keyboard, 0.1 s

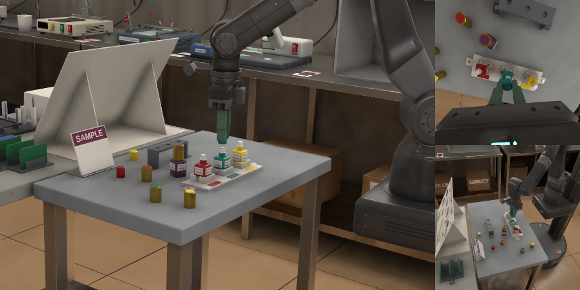R 30 428 1619, 0 100 0, 25 0 97, 19. Base. Camera 1330, 1 27 96, 100 -4 0

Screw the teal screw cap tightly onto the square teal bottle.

> f4 w1 x6
